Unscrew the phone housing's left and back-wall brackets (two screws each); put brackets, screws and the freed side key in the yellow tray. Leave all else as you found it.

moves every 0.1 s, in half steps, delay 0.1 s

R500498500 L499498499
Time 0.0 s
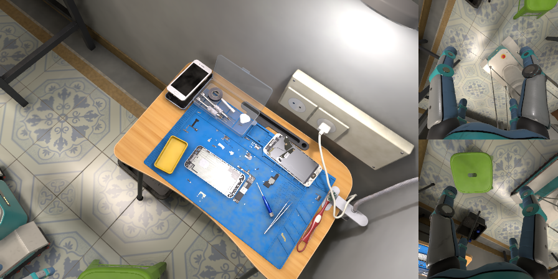C568 R414665232500600500434500575126t500427623i572500623m500572623r428500623e408563178 L356618314500600500567500426126t500573623i573500623m500427623r427500623e308574366

B503500496
B509500484
R500498500 B517499467
R499498496 L501498499 B525498451
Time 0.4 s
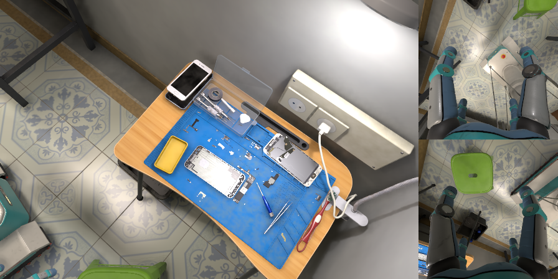C568 R415664230500600500436500576126t500427623i572500623m500572623r428500623e408563177 L359618314500600500565500424126t500573623i573500623m500427623r427500623e310574367

B532497442
B537495437
B539494436
R499498499 B539492443
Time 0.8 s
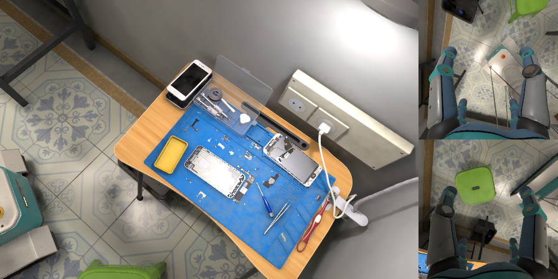C568 R416664214500600500453500588126t500427623i572500623m500572623r428500623e400563165 L378618307500600500548500412126t500573623i573500623m500427623r427500623e339574370

R500498500 B536490456
B531489466
R500498500 B525487478
B518486493
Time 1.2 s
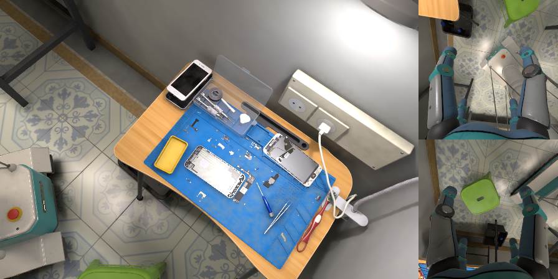C568 R416665200500600500470500595126t500427623i572500623m500572623r428500623e389562154 L396619299500600500531500405126t500573623i573500623m500427623r427500623e371574367

R500496503 B511484509
L496496501 B511484515
B521485512
B535485515
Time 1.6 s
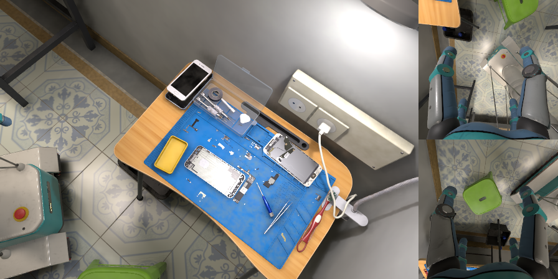C568 R418664199500600500473500596126t500427623i572500623m500572623r428500623e389563154 L401618298500600500528500404126t500573623i573500623m500427623r427500623e380574367

B547486520
B555487521
B560488521
R499498499 B562489522
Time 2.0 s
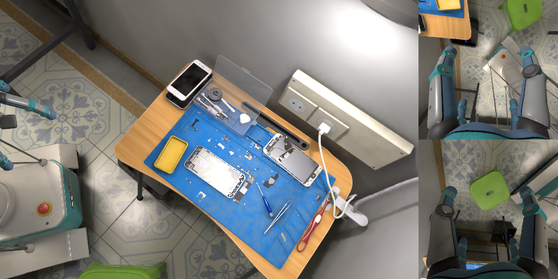C568 R437664204500600500474500596126t500427623i572500623m500572623r428500623e405563157 L421618303500600500528500404126t500573623i573500623m500427623r427500623e398574371

B559490522
B552491523
B542491523
B529492524
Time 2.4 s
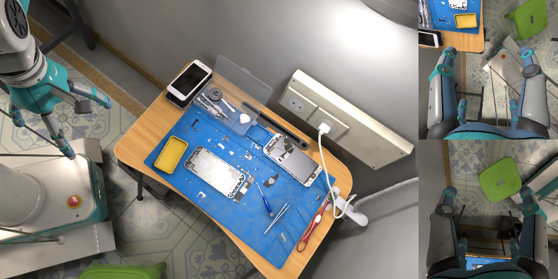C568 R459665210500600500474500596126t500427623i572500623m500572623r428500623e427563164 L443619309500600500527500404126t500573623i573500623m500427623r427500623e421574377

L497496500 B515492524
hold
hold
hold
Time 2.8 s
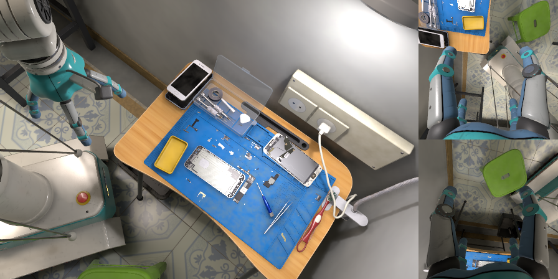C568 R467664215500600500470500595126t500427623i572500623m500572623r428500623e439563168 L447618314500600500531500405126t500573623i573500623m500427623r427500623e425574381

hold
hold
hold
hold
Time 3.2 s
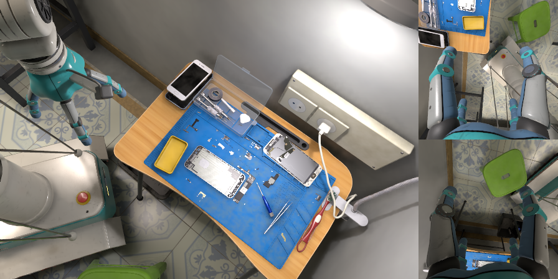C568 R467665215500600500470500595126t500427623i572500623m500572623r428500623e439563168 L447618314500600500531500405126t500573623i573500623m500427623r427500623e424574381

R509492522500506500500t500508500i492500500m500492500r508500500 L507502507494496497500t500492500i491500500m500509500r509500500 B500500500
R522484545500512500500t500512500i488500500m500488500r512500500 L516506515489490491500t500488500i488500500m500512500r512500500
R533476570500518500500t500511500i489500500m500489500r511500500 L523510525482484486500t500489500i489500500m500511500r511500500
R542474586500524500500t500509499i490500499m500490499r510500499 L531514528478480485500t500491499i490500499m500510499r510500499
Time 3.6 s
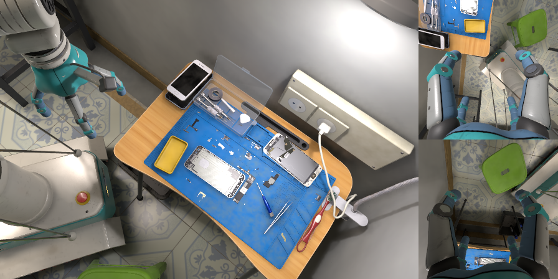C568 R470663221500600500475500597113t500437624i563500624m500563624r437500624e441564170 L449619316504600495536493407113t500563623i563500624m500437624r437500624e423576384

R546472593500526500500t500506500i490500500m500490500r510500500 L534518531477478483500t500494500i489500500m500511500r511500500
R544470593500526500500t500505500i489500500m500489500r511500500 L533516530477478480500t500495500i489500500m500511500r511500500
R544470593500526500500t500505500i488500500m500488500r512500500 L531516528477478480500t500495500i488500500m500512500r512500500
R545472594500526500500t500506500i489500500m500489500r511500500 L533516530477478483500t500494500i488500500m500512500r512500500
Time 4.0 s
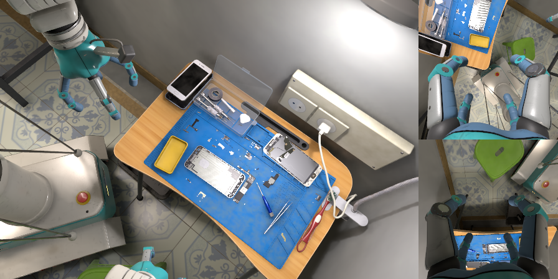C568 R480657241500600500494500600093t500444623i551500623m500551623r449500623e451571181 L457623322519596480548473417093t500556623i551500623m500449623r449500623e416581395

R545472594500526500500t500508500i489500500m500489500r511500500 L534516531477478483500t500492500i488500500m500512500r512500500
R545470594499524499500t500508500i488500500m500488500r512500500 L533516530477478483500t500491500i488500500m500512500r512500500
R545470594500524497500t500509500i488500500m500488500r512500500 L533516530475478482500t500491500i488500500m500512500r512500500
R546470593501526499500t500508500i488500500m500488500r512500500 L534516531475478482500t500492500i488500500m500512500r512500500
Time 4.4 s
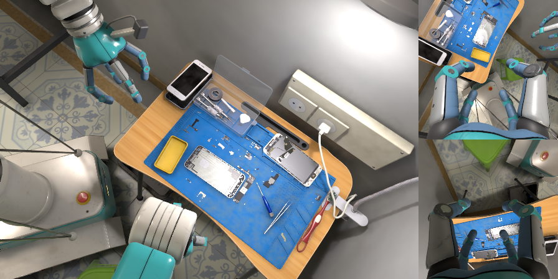C568 R490651261500600500513500599071t500454623i538500624m500538624r462500624e460575197 L465627328535588468556453432070t500546623i537500623m500463623r463500623e407588403

R545472591500526500500t500511500i488500500m500488500r512500500 L533516530478478482500t500488500i488500500m500512500r512500500
R545472591500524500500t500512500i494500500m500494500r506500500 L531516528478478482500t500488500i494500500m500506500r506500500
R537474583500520500500t500512500i495500500m500495500r505500500e521492586 L528514525480482483500t500488500i495500500m500505500r505500500
R531478567501518499500t500505500i497500499m500497499r503500499 L523512522484484488500i498500499m500502499r502500499
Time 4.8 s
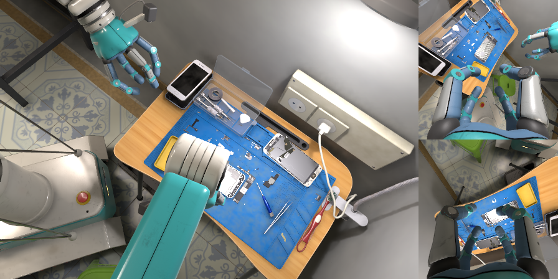C568 R500646281499600500531500595047t500467623i527500624m500527624r473500624e466577216 L472631334551576461558436450046t500533623i526500623m500474623r474500623e397595408

R523484546501514499500t500508498i485500495m500485495r515500495 L515506516489488491500t500493497i486500495m500514495r514500495
R514488530t500504500i499500500m500499500r501500500 L508504509492494494500t500497500i499500500m500501500r501500500
R505492514499502499500t500508498i491500497m500491497r509500497 L505500506t500492498i490500497m500510497r510500497
Rt500501501i506500502m500506502r494500502 L500498503500498500500t500483493i480500489m500520489r520500489
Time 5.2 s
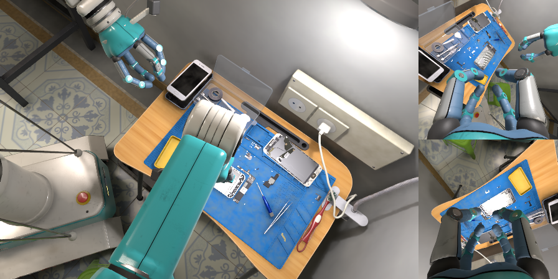C568 R504643290500600500539500592032t500474623i520500622m500520622r480500622e468575228 L476633337558570459557429460031t500525622i520500622m500480622r480500622e392600408

R499498499 Lt500500501i501500500m500499500r499500500
Lt500505503i510500504m500490504r490500504
L499498499
hold
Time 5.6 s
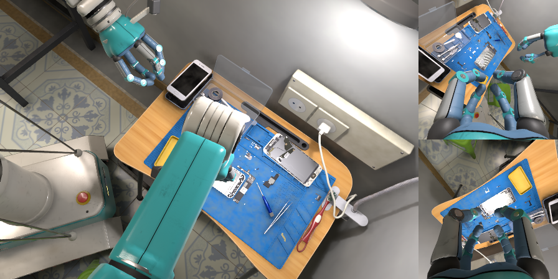C568 R504643290500600500539500592035t500475623i524500623m500524623r476500623e469575229 L476633338558570460558429460026t500522623i518500621m500482621r482500621e392600408

R499496499 L499496499t500501500
R499494499 L497494497
hold
hold
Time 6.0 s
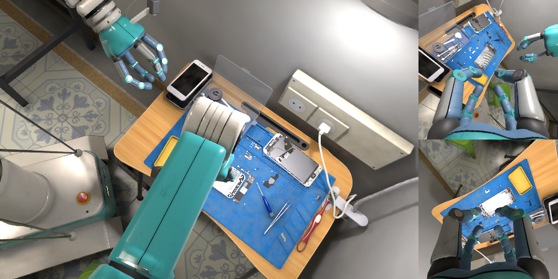C568 R504643290500600500539500592036t500475623i524500623m500524623r476500623e469575229 L475633337558570460558429460033t500524623i523500623m500477623r477500623e392600408

hold
hold
hold
Re503502497 Le500506500
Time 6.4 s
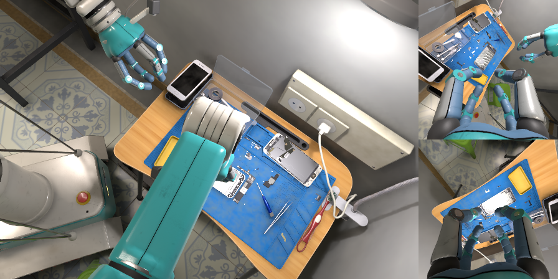C568 R504643290500600500539500592036t500475623i524500623m500524623r476500623e469575229 L475633337558570460558429460033t500524623i523500623m500477623r477500623e392600408

R499496499 L500496500
Re503508494 Le503512503
Re506512495 Le505514506
Re507514493 Le505516506
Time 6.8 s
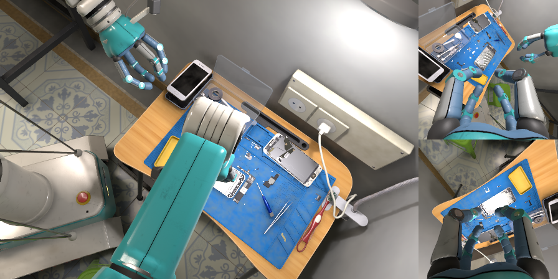C568 R504643290500600500539500592036t500475623i524500623m500524623r476500623e469576228 L476633337558570460558429460033t500524623i523500623m500477623r477500623e393601408

Re507512493 Le507516507
R500494500e507514493 L499494499e508518506
Re507516493 Le510520508
R499494501e509518492 Le510522508
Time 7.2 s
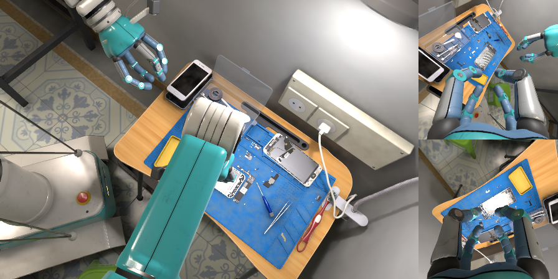C568 R504643290500600500539500592036t500475623i524500623m500524623r476500623e471579227 L476633337558570460558429460033t500524623i523500623m500477623r477500623e394605409

Re509520492 L497496500e512524508
Re510520493 Le512524508
Re512522492 Le515526508
Re512522492 L499494499e518526508
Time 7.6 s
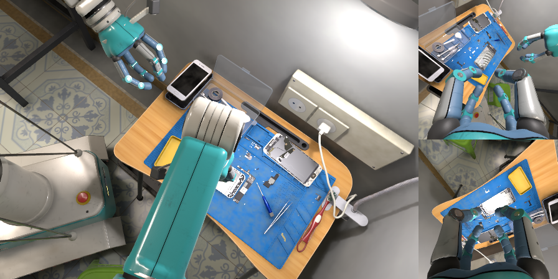C568 R504643290500600500539500592036t500475623i524500623m500524623r476500623e473583225 L476632337558570460558429460033t500524623i523500623m500477623r477500623e397610411

Re512524492 Le518528508
R500494500e513524494 Le519528507
Re513526494 Le519528507
Re512526495 Le519528507
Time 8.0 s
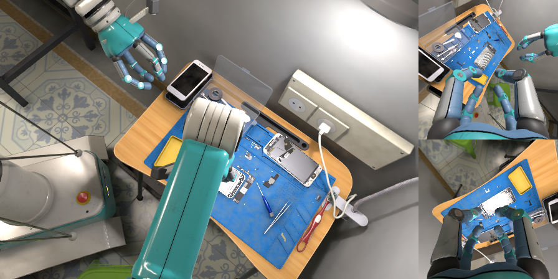C568 R504642290500600500539500592036t500475623i524500623m500524623r476500623e475588224 L476632337558570460558429460033t500524623i523500623m500477623r477500623e401616412

Re512524495 L497496500e521526505
Re513524496 Le521526505
Re513526496 Le522526504
Re513526496 Le524526503
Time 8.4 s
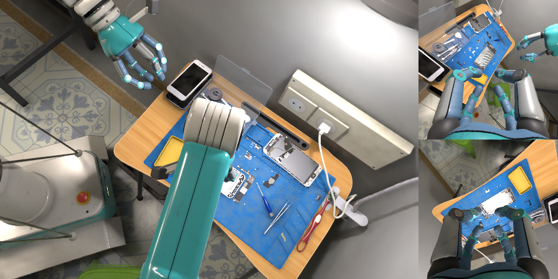C568 R504642290500600500539500592036t500475623i524500623m500524623r476500623e478593223 L475632337559570460558429460033t500524623i523500623m500477623r477500623e406621413

Re511526498 Le524526503
Re511524498 Le524524503
Re513524499 Le524524503
Re513526499 L499498499e525524501
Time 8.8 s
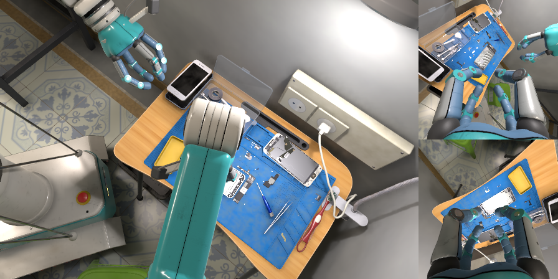C568 R504642290500600500539500592036t500475623i524500623m500524623r476500623e480599222 L476632337559570460558429460033t500524623i523500623m500477623r477500623e411627414

Re513526499 Le525524501
Re513526499 Le525522501
Re513524502 L497496500e525522501
R500498500e513524502 Le527522500
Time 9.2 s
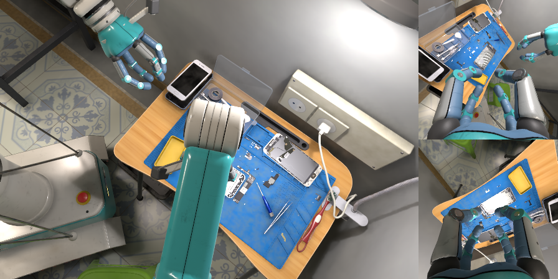C568 R504642290500600500539500592036t500475623i524500623m500524623r476500623e483604222 L476632337559570460558429460033t500524623i523500623m500477623r477500623e417631414

Re513526502 Le527522500
Re513526502 L499498499e528520499
Re514526504 Le528520499
Re514526504 Le530520497
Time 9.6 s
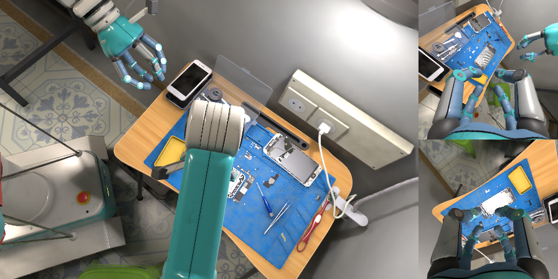C568 R504643290500600500539500592036t500475623i524500623m500524623r476500623e486609223 L476632337559570460558429460033t500524623i523500623m500477623r477500623e423636414

R499498499e513526505 L497498500501502499500e527520497
Re511522503 Le521516497
R497498500e508516503 L500498500500500500500e517512498
Re507514505 Le514510498
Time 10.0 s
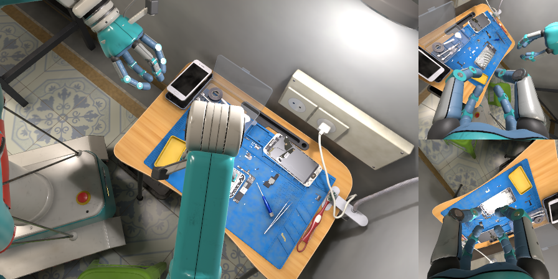C568 R504643290500600500539500592036t500475623i524500623m500524623r476500623e488614224 L475632337559570459557429460033t500524623i523500623m500477623r477500623e429639413

Re506514503 Le511510498
Re506510503 Le510508499
R500500500
Re503508500 L497500500e506506500
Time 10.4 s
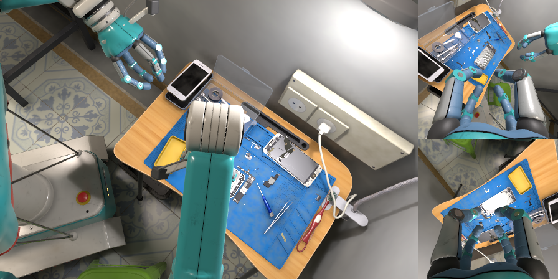C568 R504643290500600500539500592036t500475623i524500623m500524623r476500623e490617225 L476633337559570459558429460033t500524623i523500623m500477623r477500623e432641412

hold
hold
hold
hold
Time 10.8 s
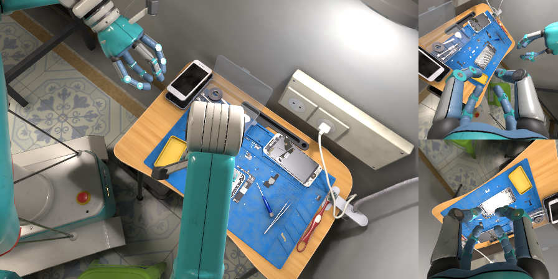C568 R504643290500600500539500592036t500475623i524500623m500524623r476500623e490617225 L475633337559570460558429460033t500524623i523500623m500477623r477500623e433641412

hold
hold
R520508498e499494496 L496512493
R544518495e498486491 L492526488
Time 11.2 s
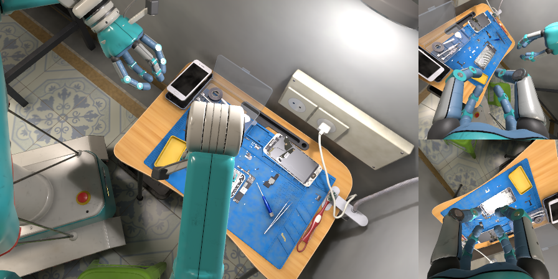C568 R505643290500600500539500592036t500475623i524500623m500524623r476500623e490617225 L475633337559570460558429460033t500524623i523500623m500477623r477500623e433641412

R568530489e498478491 L493522490
R583540487e499478499
R588550487500502500500e501496510
R584558489e505516520
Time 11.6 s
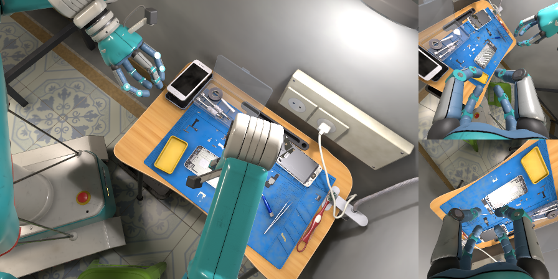C568 R520651288500600500539500592036t500475623i524500623m500524623r476500623e490613224 L475637336559570459558429460033t500524623i523500623m500477623r477500623e432644412

R577568490
R571570489
R560562492
R547552492
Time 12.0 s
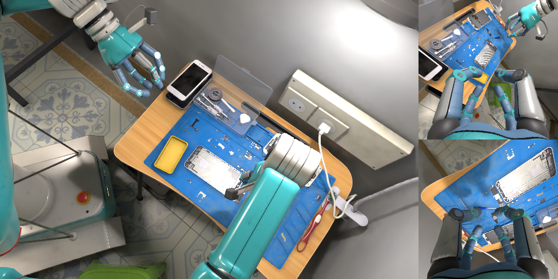C568 R537665286499600500540501592036t500475623i524500623m500524623r476500623e491618229 L475637336559570459558429460033t500524623i523500623m500477623r477500623e432644412

R533536495
R521522497
R510510499
hold
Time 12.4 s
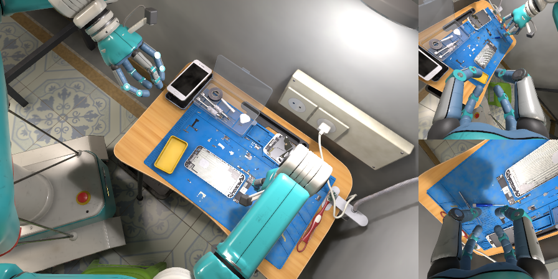C568 R543673285499600500540500592036t500475623i524500623m500524623r476500623e491622234 L475637336559570459558429460033t500524623i523500623m500477623r477500623e432644412

R499496499
hold
hold
hold
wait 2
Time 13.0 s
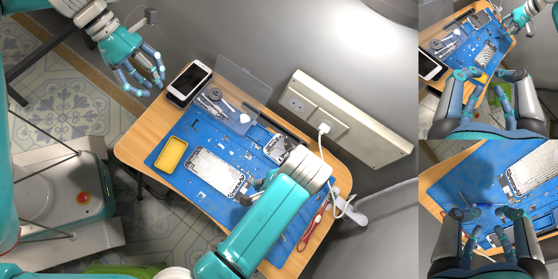C568 R544673285500600500540500592036t500475623i524500623m500524623r476500623e491623235 L475637336559570459558429460033t500524623i523500623m500477623r477500623e432644412

R499496501 L499496501
hold
hold
hold
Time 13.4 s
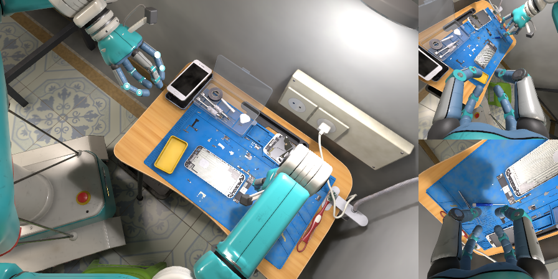C568 R543673285500600500540500592036t500475623i524500623m500524623r476500623e491622235 L475637336559570459558429460033t500524623i523500623m500477623r477500623e432644412

R499506501t500504499i496500499m500496499r504500499
R499518501t500511496i486500495m500486495r514500495
R500530500t500505498i494500498m500494498r506500498
R500534500t500510496i486500494m500486494r514500494
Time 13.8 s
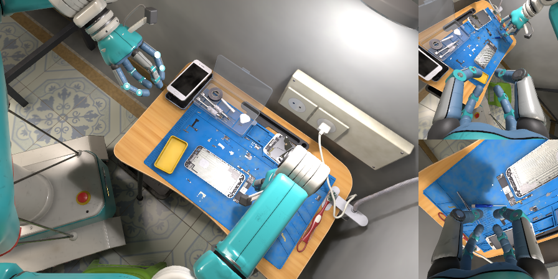C568 R543676285500600500540500592023t500481621i518500621m500518621r482500621e491624235 L475637336559570459558429460033t500524623i523500623m500477623r477500623e432644412

R499538501t500495503i506500503m500506503r494500503
R499538501t500495502m500507503r493500503
R499538501t500493503
R499536499
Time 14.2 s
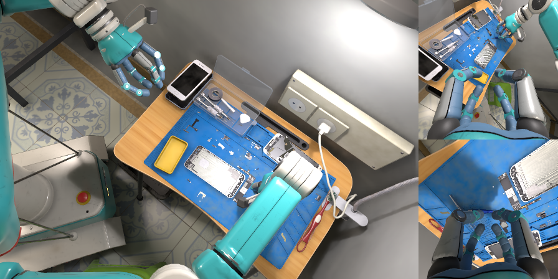C568 R544684285500600500540500592026t500479623i519500623m500519622r481500622e491628236 L475637336559570459558429460033t500524623i523500623m500477623r477500623e432644412

R500532500
R499526501i501500500
R497516500
R499506499
